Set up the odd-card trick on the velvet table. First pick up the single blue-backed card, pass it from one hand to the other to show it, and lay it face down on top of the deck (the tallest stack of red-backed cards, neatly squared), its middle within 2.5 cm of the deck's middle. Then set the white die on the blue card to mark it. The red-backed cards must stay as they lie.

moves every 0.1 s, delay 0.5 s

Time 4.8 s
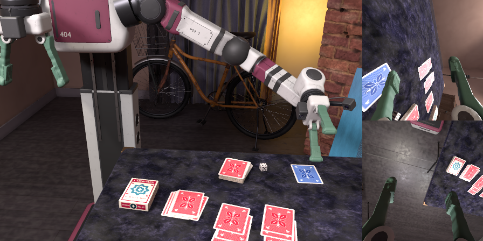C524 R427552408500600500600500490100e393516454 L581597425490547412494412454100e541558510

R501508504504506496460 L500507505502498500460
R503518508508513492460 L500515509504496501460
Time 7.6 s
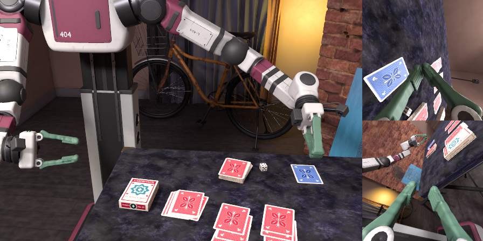C524 R432606440597511520496595469026e373584484 L581605429495554416497416446000e540559514

R500500500500500500500
hold
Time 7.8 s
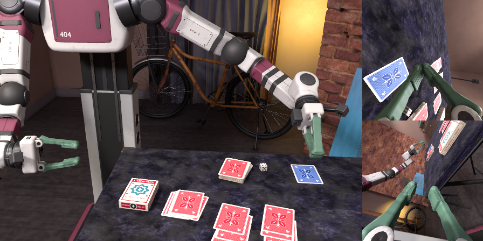C524 R431610442599502510499600493026e373588492 L581605429495554416497416446000e540559514

hold
R499501500
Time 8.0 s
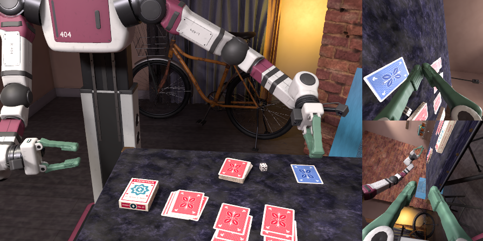C524 R431611443600500507500600500026e373589493 L581605429495554416497416446000e540559514

R499505500e500505500 L500505500e500505500
R500513500e500514500 L500513500e500513500
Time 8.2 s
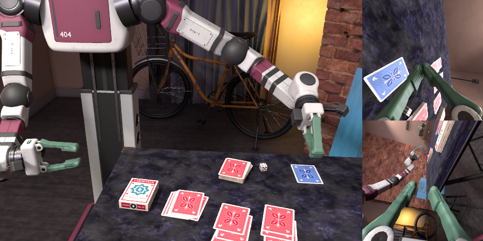C524 R431611443600500508500600500026e373589494 L581605429495554416497416446000e540559514

R500519500e500520500 L500520500e500520500
R500520499e500521500 L500520499e500520500
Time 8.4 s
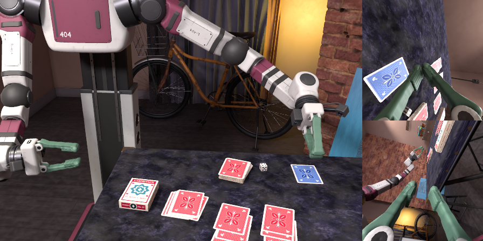C524 R431611443600500507500600500026e373589494 L581605429495554416497416446000e540559514

R500516499e500518500 L500516499e501516500
R500508500e500510501 L500508500
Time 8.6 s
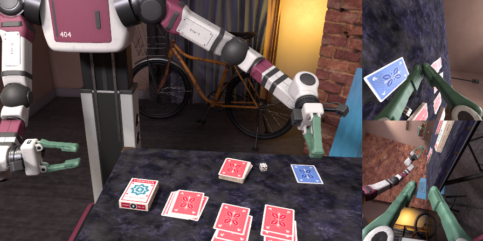C524 R431612443600500507500600500026e373590494 L581606429495554416497416446000e540560514

hold
hold
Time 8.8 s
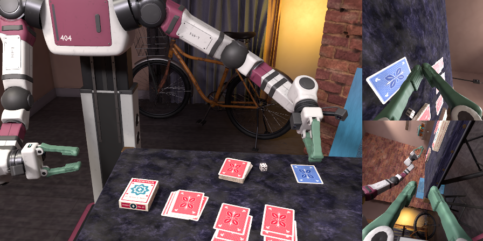C524 R431616443600500507500600500026e373594494 L581610429495554416497416446000e540564514

hold
hold
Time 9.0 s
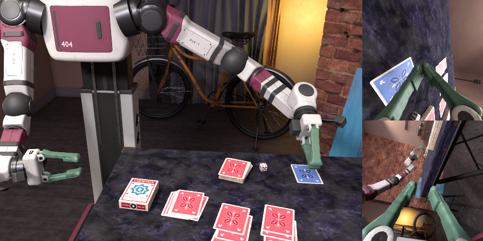C524 R431620443600500507500600500026e373596494 L581614429495554416497416446000e540567514

L502507497
L504513495
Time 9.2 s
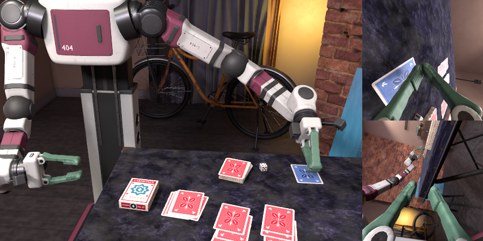C524 R431621443600500507500600500026e373599494 L581615429495554416497416446000e541569514

L502514496
L500512500
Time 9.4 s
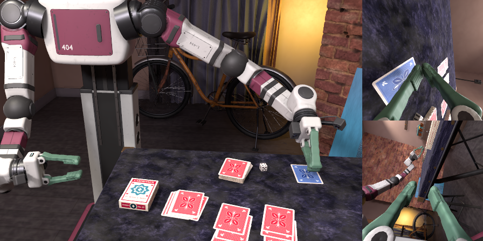C524 R431620443600500507500600500026e373599494 L581615429495554416497416446000e541569514

L495507510500501500500
L490505520501503500500
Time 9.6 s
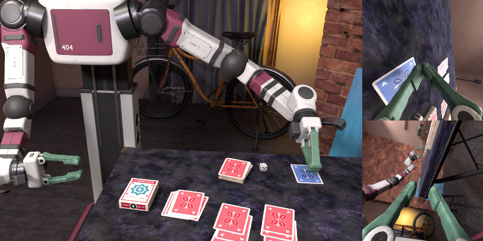C524 R431621443600500507500600500026e373599494 L581616429495554416497416446000e540570512

L486505528501504500500
R501500500 L485505530501504500500
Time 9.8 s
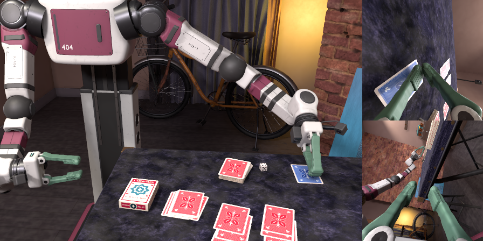C524 R431621443600500507500600500026e373599494 L582619428494554416497416446000e538572508

L485505531501504500500
L485505531501504501500
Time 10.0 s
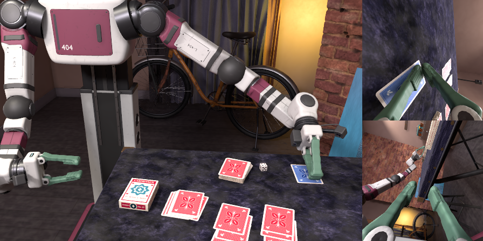C524 R431621443600500507500600500026e373599494 L581620429494553416496415447000e538572509

L484505531501504501500
L482505529501505500500
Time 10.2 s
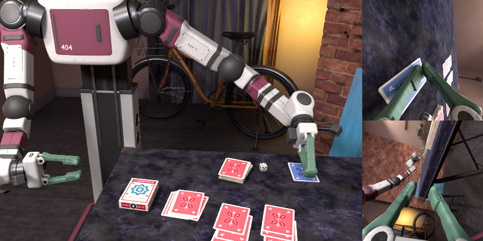C524 R430621443600500507500600500026e373599494 L579620432492554416495416447000e538572513

L477505524501506500500
L472505518502507501500
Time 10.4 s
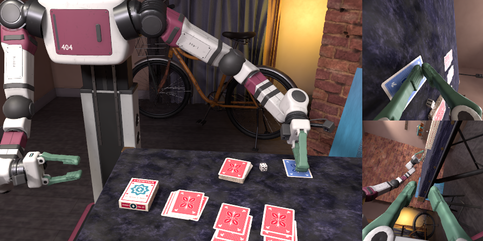C524 R431621443600500508500600500026e373599494 L576620439490554416493416447000e540570522

L468505512501507501500
L466505507501508500500
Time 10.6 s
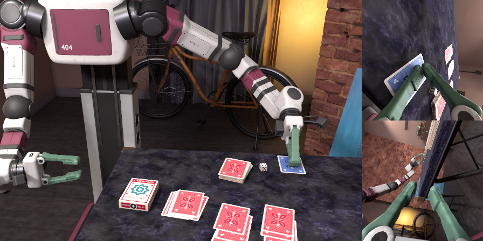C524 R430621443600500508500600500026e373599494 L572620446487553416491415447000e541566532

R501501499 L468504505501507500500
R501501499 L472504503501506501500
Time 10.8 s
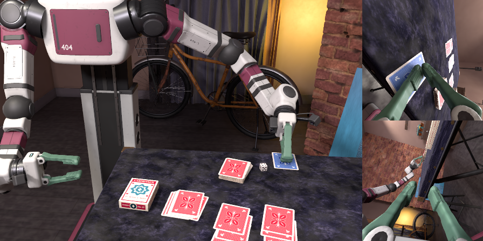C524 R431621443600500508500600500026e373599494 L567620451484553417489415448000e541563538

R500500498 L482504500
hold
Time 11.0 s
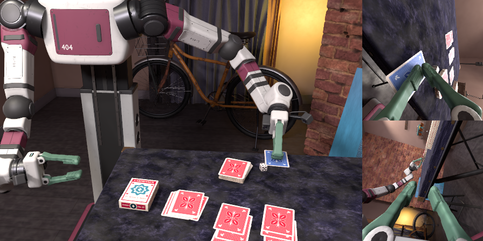C524 R431621443600500508500600500026e373599494 L561620454480553418487415448000e541560542

L496504499
L496504499500501500500
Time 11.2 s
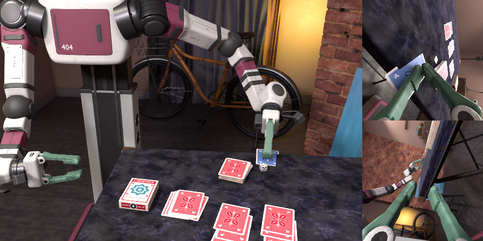C524 R431620443600500508500600500026e373599494 L556620455477554419484416448000e540560543

R500501499
hold
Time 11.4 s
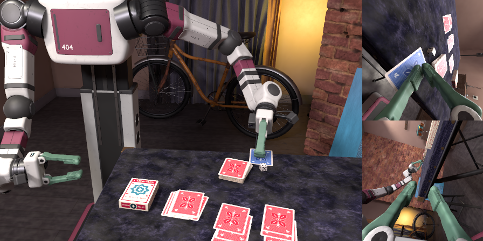C524 R431621443600500507500600500026e373599494 L551620456474554420482416449000e540558545

L496503498
R501500499 L498498498500503501500
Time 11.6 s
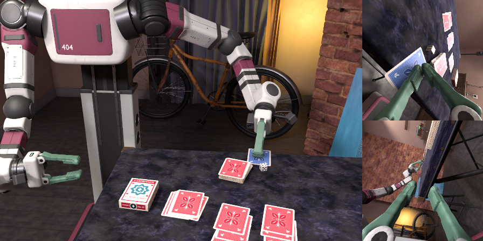C524 R431620443600500507500600500026e373599494 L551620456474554420483416449000e540558545

L499493495500507501500
L504493491500514500500
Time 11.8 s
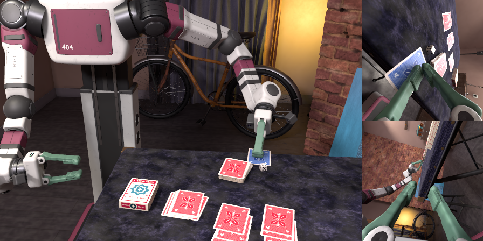C524 R431621443600500507500600500026e373599494 L551620456474554420482416449000e540558545

L507497491500521500500
L508501492501522500500
L508503494501518500500
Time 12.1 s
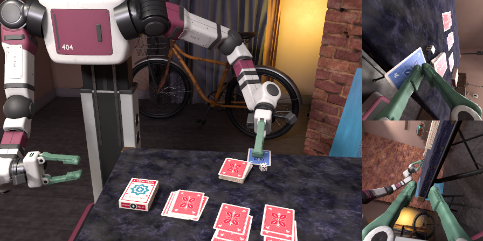C524 R431621443600500507500600500026e373599494 L551620456473554420482416449000e541558544

L504506496501512500500
L499508499
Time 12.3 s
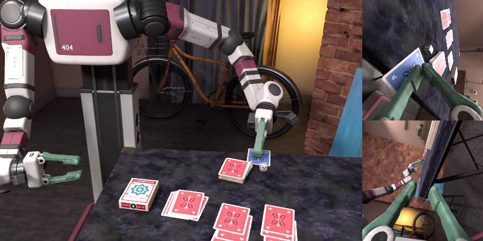C524 R431621443600500507500600500026e373599494 L551618454467554423478416451000e542559540

L493506505500499500500
L486504512500495500500
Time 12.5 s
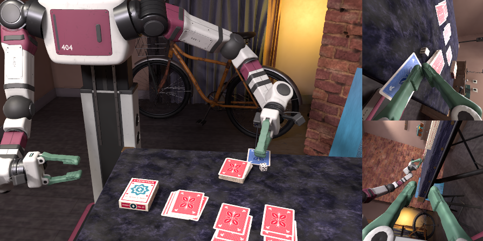C524 R431620443600500507500600500026e373599494 L552618452458554427472416454000e542562535

L480504515501492500500
L477504515501491500500
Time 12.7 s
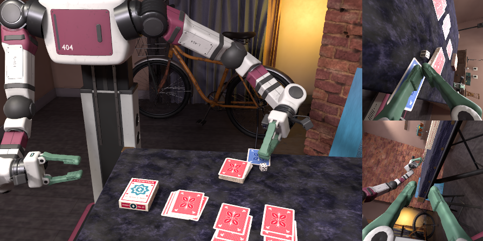C524 R431621443600500507500600500026e373599494 L554618451448554434466416458000e541567525

L475504512500492500500
L474504510500493500500
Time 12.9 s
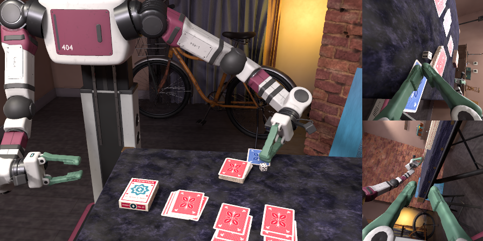C524 R431621443600500507500600500026e373599494 L554620451445554436464416459000e540569523

R500501499 L473503507501495501500
L472503505501498501500
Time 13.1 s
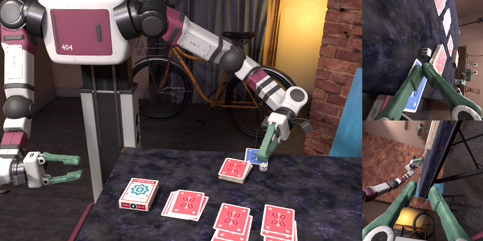C524 R431621443600500508500600500026e373599494 L552620453447554434465416459000e541567527

L471503502500499500500
L471503502
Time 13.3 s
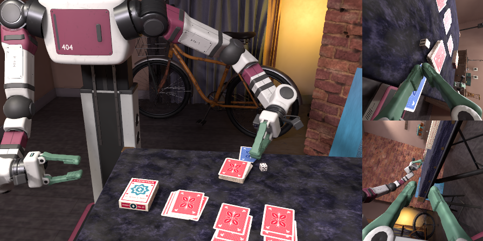C524 R431620443600500508500600500026e373599494 L547620456452554431468416456000e541563536

L501501497500499500510
L501500497500500500505
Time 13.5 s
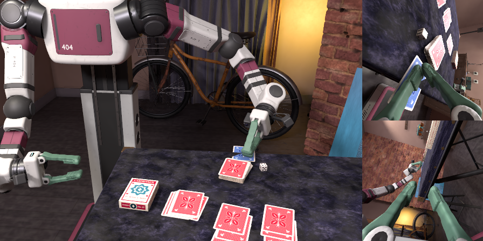C524 R431620443600500508500600500026e373599494 L542620458456554428470416454000e541560542

hold
hold
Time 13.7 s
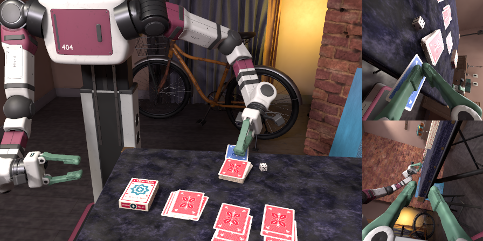C524 R431621443600500507500600500026e373599494 L536620459457554428472416454000e540558547

hold
L500501501500499501500
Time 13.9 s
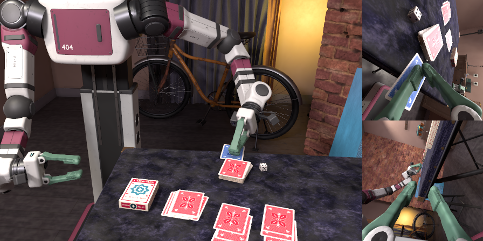C524 R431620443600500507500600500026e373599494 L535620460457554428472416454000e540558547

L499502501501498501500
L493502504
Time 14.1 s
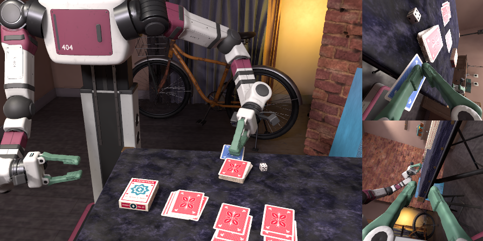C524 R431621443600500507500600500026e373599494 L535620459457555428471416454000e540558546

L485502507500498500500
L480502506
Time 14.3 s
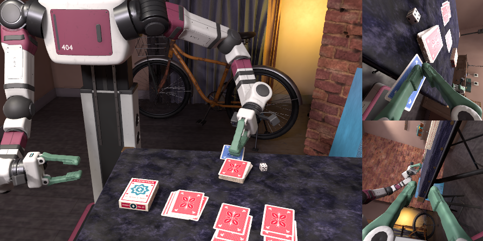C524 R431621443600500507500600500026e373599494 L535620459457554428471416454000e540558546

L478502503
L477502501
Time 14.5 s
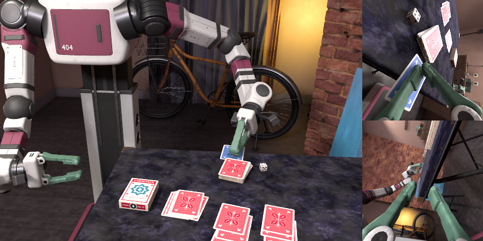C524 R431621443600500507500600500026e373599494 L535620459457554428472416453000e540558547

L478502500
L478502498
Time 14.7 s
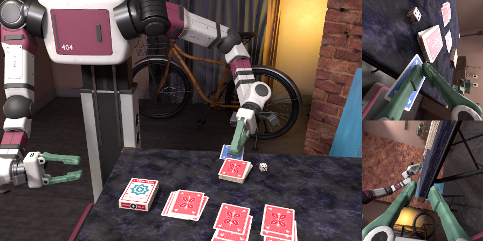C524 R431621443600500507500600500026e373599494 L534620459458555428473416453000e540557547

L479502495
L480502491501502500500
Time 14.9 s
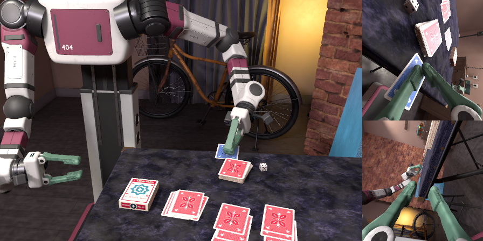C524 R431621443600500508500600500026e373599494 L529620461459554427473416453000e538558551

L481502488500503500500
L481502487500503501500
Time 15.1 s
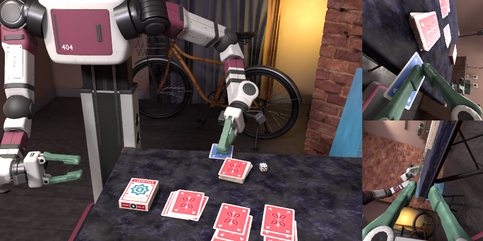C524 R431621443600500508500600500026e373599494 L525620462459554426473416453000e537558552

L481502488500503501500
L482502489500503500500
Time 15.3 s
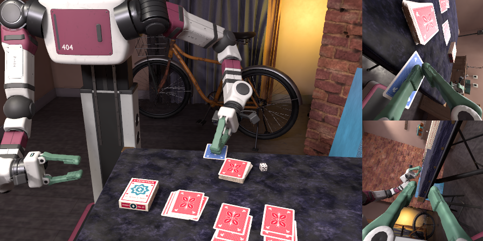C524 R431621443600500507500600500026e373599494 L521620462459554427473416453000e536559553

L484502491501503500500
L490503495
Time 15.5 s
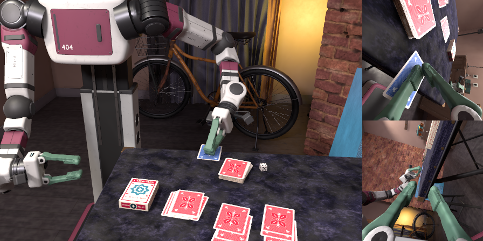C524 R431621443600500507500600500026e373599494 L515620460458555427472416453000e535563552

L496502498
L499502499500501500500
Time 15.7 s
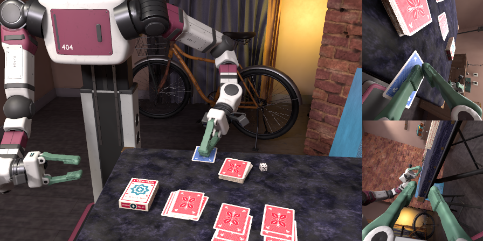C524 R431621443600500507500600500026e373599494 L511620457456554428472416454000e534566550

hold
hold
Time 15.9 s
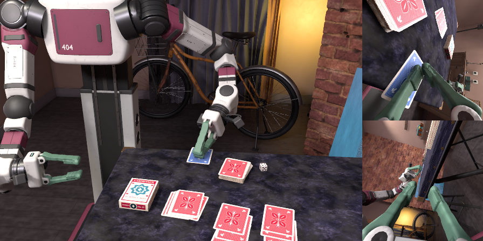C524 R431621443600500507500600500026e373599494 L507620455455554429471416454000e534568549

L489502496500505500500
L480502494500510500500
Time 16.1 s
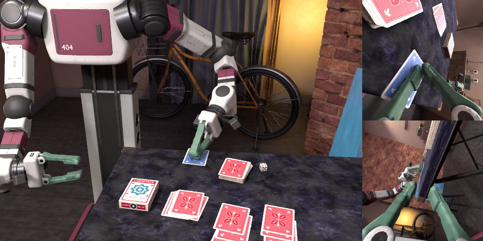C524 R431621443600500507500600500026e373599494 L506620454455554429471416454000e534568548

L477502493500513500500
L476502493500514500500
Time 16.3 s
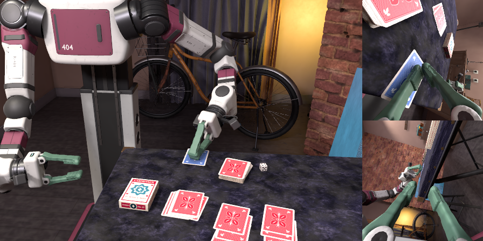C524 R431621443600500507500600500026e373599494 L506620454454554430470416454000e534568548

L476502492500513500500
L476502492501513500500
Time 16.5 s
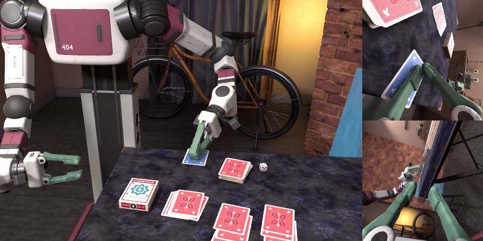C524 R431621443600500507500600500026e373599494 L505620454454554430470416455000e534569547

L475502492501513500500
L475502493500513500500
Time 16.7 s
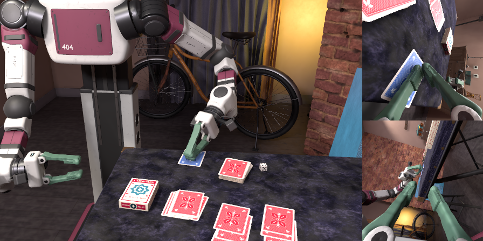C524 R431620443600500507500600500026e373599494 L502620453449554433467416457000e534570546

L475502493500514500500
L475502493500514500500
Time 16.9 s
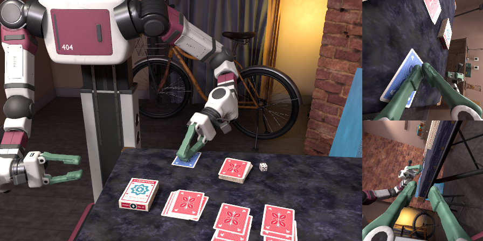C524 R431621443600500507500600500026e373599494 L495620452441554440462416461000e533574541

L476502493500513500500
L477502494500513501500
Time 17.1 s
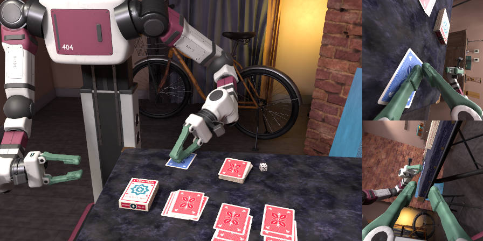C524 R431621443600500507500600500026e373599494 L491620451437554445459416464000e533576538

L475502493500513501500
L476502494500513500500
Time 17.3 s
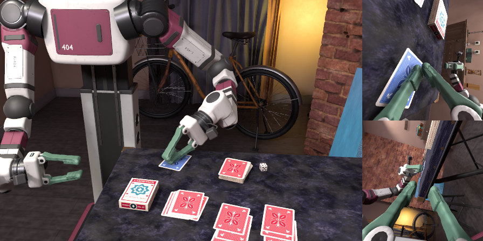C524 R431621443600500507500600500026e373599494 L485620449431554453455416469000e530581532

L477502494500512500500
L480502495500511500500
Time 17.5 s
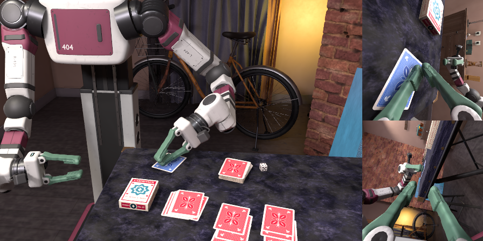C524 R431620443600500507500600500026e373599494 L480620448427555460452416474000e528585527

L488502497
L495502498500502500500
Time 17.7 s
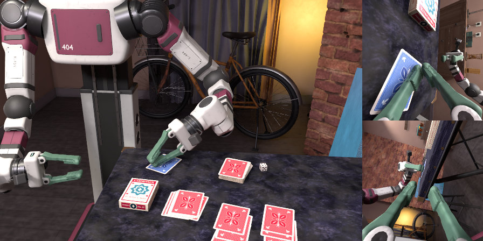C524 R431621443600500507500600500026e373599494 L476620447423554466450416478000e527587524

hold
hold
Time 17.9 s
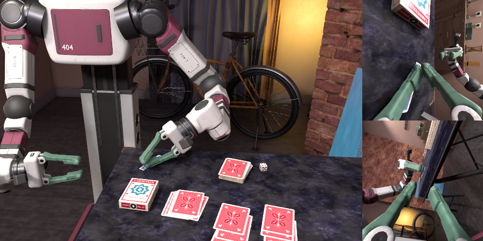C524 R431621443600500507500600500026e373599494 L470620445420554475448416484000e522591516

L500497499500493500500
L502493498500487500500
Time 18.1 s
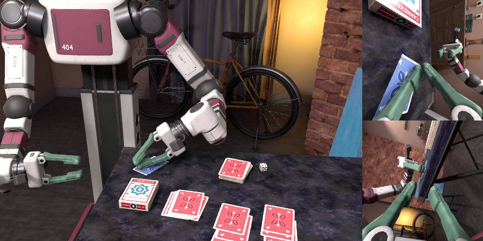C524 R431621443600500507500600500026e373599494 L466620445418554481447416488000e520593513

L513493500499489501500
L524496503499493501500
